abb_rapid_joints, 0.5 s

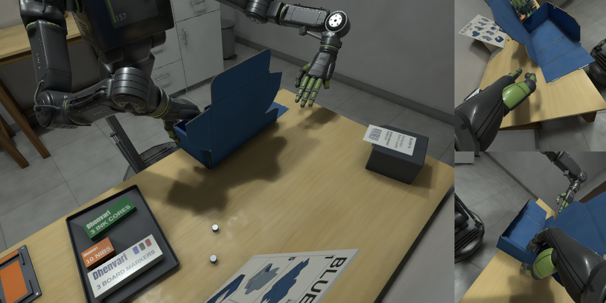R joints 44 24 -28 86 75 -99 -55, 482 -127 880, -3 0 -100, -4 100 1, 30, tips 15 25 124, 21 69 126, 4 69 125, -12 69 122, -28 72 109. L joints 57 37 -38 44 88 -85 -83, 571 338 829, 1 0 -100, -23 97 0, 47, tips 51 -87 76, 27 -145 95, 4 -153 102, -17 -145 97, -18 -39 55. Torso joints 402. Base. Camera 965 -391 1327, -55 47 -70, 68 73 -5
T_ROB_R: MoveAbsJ [44.0,23.9,-27.5,86.2,75.1,-98.7,-55.0], vmax, fine, tool0;
T_ROB_R: g_MoveTo 29.6;
T_ROB_R: Set_thumb [14.9,24.6,124.2];
T_ROB_R: Set_index [20.6,69.4,125.7];
T_ROB_R: Set_middle [4.1,68.9,124.9];
T_ROB_R: Set_ring [-12.4,69.4,121.6];
T_ROB_R: Set_little [-27.7,71.6,109.0];
T_ROB_L: MoveAbsJ [57.5,37.4,-38.4,44.3,88.1,-85.3,-83.3], vmax, fine, tool0;
T_ROB_L: g_MoveTo 46.9;
T_ROB_L: Set_thumb [51.2,-87.2,76.0];
T_ROB_L: Set_index [26.8,-145.3,95.0];
T_ROB_L: Set_middle [4.4,-153.0,102.1];
T_ROB_L: Set_ring [-17.3,-145.1,97.1];
T_ROB_L: Set_little [-17.8,-39.1,54.7];
Set_torso [402.1];
Set_base [0.0,0.0,0.0];

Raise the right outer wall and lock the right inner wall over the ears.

T_ROB_R: MoveAbsJ [43.4,23.9,-27.8,85.7,74.7,-98.0,-55.9], vmax, fine, tool0;
T_ROB_R: g_MoveTo 29.8;
T_ROB_R: Set_thumb [15.0,24.3,124.4];
T_ROB_R: Set_index [20.6,69.3,125.7];
T_ROB_R: Set_middle [4.2,69.5,125.3];
T_ROB_R: Set_ring [-13.1,70.0,121.6];
T_ROB_R: Set_little [-27.8,71.7,109.0];
T_ROB_L: Set_thumb [51.3,-87.2,76.0];
T_ROB_L: Set_index [26.8,-145.6,94.6];
T_ROB_L: Set_middle [4.4,-152.9,102.6];
T_ROB_L: Set_ring [-17.2,-145.1,97.2];
T_ROB_L: Set_little [-17.9,-39.2,54.7];
Set_base [0.0,-0.1,0.0];
